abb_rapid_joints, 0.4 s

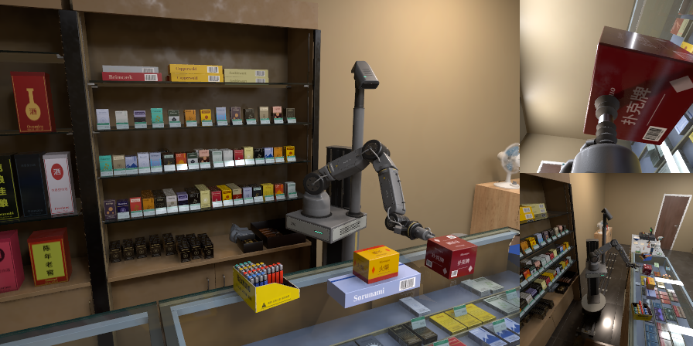R joints -108 54 -36 102 18 -54 -97, 211 655 1085, 36 93 -1, 40 -16 -90, 0. Torso joints 580. Base. Camera 1416 1057 1555, -66 -73 -19, -74 67 -1
MoveAbsJ [-108.3,54.3,-35.7,102.1,17.8,-53.6,-96.6], vmax, fine, tool0;
g_MoveTo 0.0;
Set_torso [580.4];
Set_base [0.0,0.0,0.0];

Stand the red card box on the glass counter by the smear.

MoveAbsJ [-107.8,54.9,-35.3,101.6,17.0,-53.4,-96.2], vmax, fine, tool0;
